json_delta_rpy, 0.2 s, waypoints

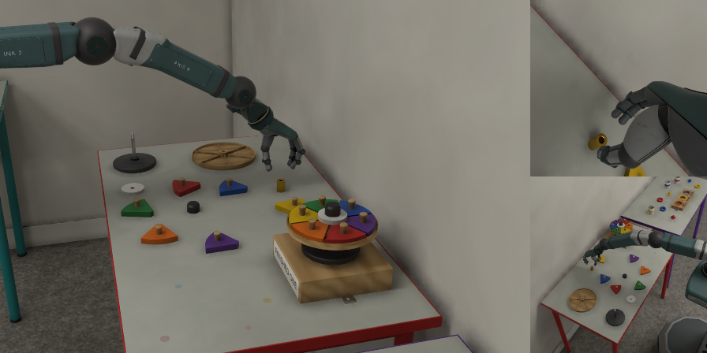R 821 167 73, 0 0 -100, 98 19 0, 46, tips 15 17 124, 24 77 125, 7 77 125. Base. Camera 470 -1396 761, 18 89 -41, 98 -19 0

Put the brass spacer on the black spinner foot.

{"arm": {"position": {"x": -0.2, "y": -0.2, "z": 0.6}, "rotation": {"roll": 0.0, "pitch": -0.2, "yaw": -0.1}, "thumb": {"thumb_x": 0.1, "thumb_y": -0.3, "thumb_z": 0.0}, "index": {"index_x": 0.0, "index_y": 0.2, "index_z": -0.1}, "middle": {"middle_x": 0.1, "middle_y": 0.2, "middle_z": 0.0}}}
